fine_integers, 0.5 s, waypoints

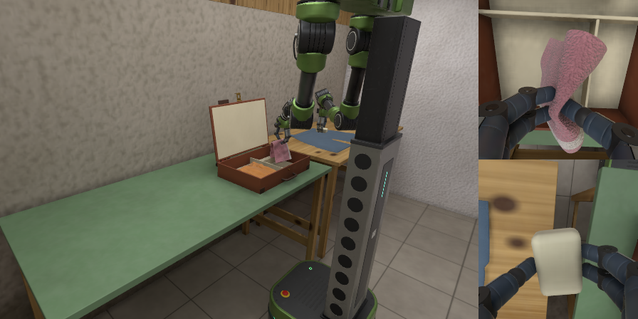R 385 -535 202, -1 0 -100, -18 98 0, 41, tips 0 -29 145, 12 29 146, -12 30 146. L 474 -210 165, 0 0 -100, 100 -5 0, 3, tips 0 10 142, 12 -10 144, -12 -10 144. Base. Camera -458 1186 665, 63 -69 -35, -73 -68 2
38485,-53521,20159,2787,-31225,-10,4104,0,-2869,14496,1152,2928,14621,-1151,2961,14634,47368,-20988,16531,22748,21666,20,329,0,990,14175,1152,-1047,14426,-1152,-1050,14424,0,0,0

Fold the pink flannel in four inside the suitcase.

38482,-53517,20187,2788,-31225,-9,2623,0,-1760,14199,1151,1948,14372,-1151,1985,14435,51120,-20899,19877,22317,22067,92,0,0,-1289,12879,1151,778,13599,-1151,797,13513,7,-14,0
